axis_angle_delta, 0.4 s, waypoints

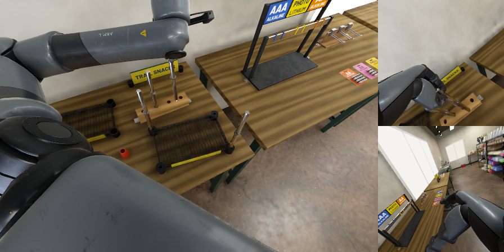R 464 -344 411, 59 61 -53, 72 -70 0, 96, tips 17 -13 122, 29 106 123, 6 107 125, -18 107 121. L 508 315 295, 2 1 -100, -64 -77 -2, 6, tips 16 -35 123, 25 -58 125, 6 -57 124, -13 -42 57. Base. Camera 109 34 643, 47 25 -85, 47 -88 0

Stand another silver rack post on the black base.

right position: 0.2 -0.1 -0.1; rotation: 0.64 0.68 0.35 0.1
left position: 3.7 -13.3 -1.2; rotation: -0.04 -0.02 1.00 18.5; gripper: 0.0; thumb: 0.3 -2.4 -1.0; index: -0.1 1.3 -0.5; middle: 0.0 1.2 -0.6; ring: 0.0 0.1 0.0
base: 0.0 0.0 0.0
